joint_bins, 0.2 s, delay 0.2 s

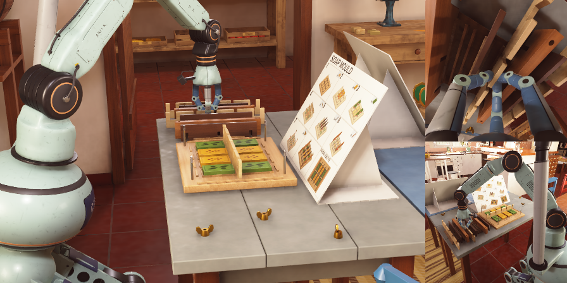R joints -41 29 93 -9 50 -41, 383 349 54, 0 1 -100, 5 100 1, 3, tips 0 -13 146, 6 5 143, -6 6 144. Torso joints 159. Base. Camera 209 -1676 622, 9 95 -31, 99 -10 -3

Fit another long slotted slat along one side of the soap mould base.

128 127 128 128 129 128 9 128 128 128 128 128 128 128 128 128 128 128 128 128
